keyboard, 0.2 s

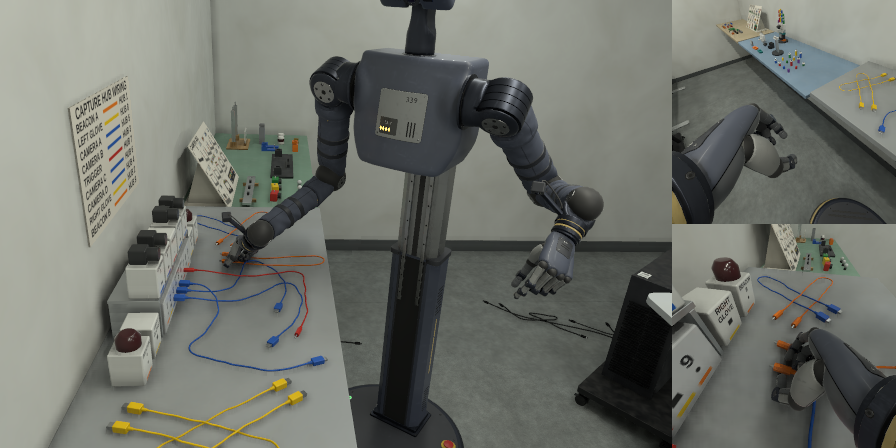R -297 771 1452, -56 83 2, 4 0 100, 13, tips 17 27 106, 17 67 108, 6 44 74, -10 40 66, -22 39 60. L 399 535 951, -51 85 10, 20 0 98, 17, tips 15 -24 124, 15 -69 125, 6 -43 74, -10 -40 66, -22 -39 59. Base. Camera 776, 2 40 92, 100 -5 0

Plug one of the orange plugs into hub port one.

R> f5 x1 L> x1
